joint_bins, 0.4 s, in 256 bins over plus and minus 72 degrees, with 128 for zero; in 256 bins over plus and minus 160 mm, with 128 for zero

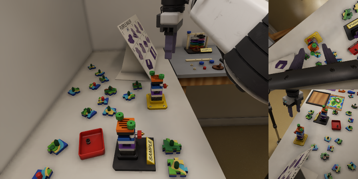R joints -16 112 68 98 64 107 116, 593 -284 214, 0 -1 -100, 45 90 -1, 50. Torso joints 549. Base. Camera 740 219 386, -4 -86 -51, -100 8 -5

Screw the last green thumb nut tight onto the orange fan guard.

128 129 127 128 127 129 127 116 128 128 128 128
